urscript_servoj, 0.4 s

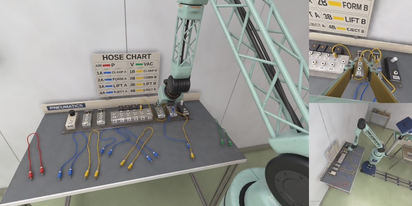R joints 78 44 135 12 -38 1, 140 -737 111, 0 -63 -77, -100 1 -1, 22. Torso joints 237. Base. Camera 434 107 721, -23 -80 -56, -97 25 5
servoj([1.3634, 0.7652, 2.3607, 0.2124, -0.6692, 0.0123])
rq_move(223)
set_torso([0.237])
set_base([0.000, 0.000, 0.0000])

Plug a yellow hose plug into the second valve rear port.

servoj([1.3936, 0.5707, 2.3393, 0.1933, -0.3077, 0.0186])
